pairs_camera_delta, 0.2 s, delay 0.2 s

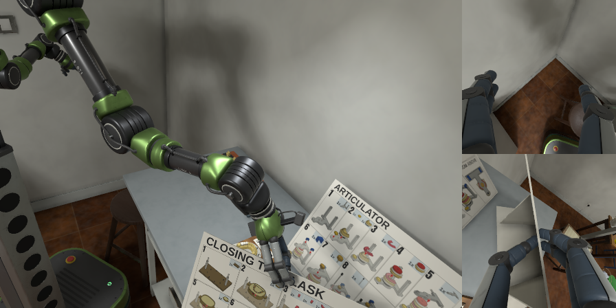R 117 265 690, 29 94 -15, -43 -1 -90, 0, tips 0 -7 144, 12 6 146, -12 7 146. L -790 -406 1681, 3 33 94, 95 29 -13, 126, tips 0 75 145, 12 -74 147, -12 -74 147. Base. Camera 849, 9 -83 -56

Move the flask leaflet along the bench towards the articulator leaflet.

R: position x=+4 y=+4 z=+12 rotation rx=+0.3 ry=+0.0 rz=+0.1 thumb thumb_x=+0 thumb_y=+19 thumb_z=-9 index index_x=+0 index_y=-17 index_z=-8 middle middle_x=+0 middle_y=-18 middle_z=-10 | L: position x=+1 y=+0 z=-2 | base forward=+0 left=+0 turn_left=+0.0
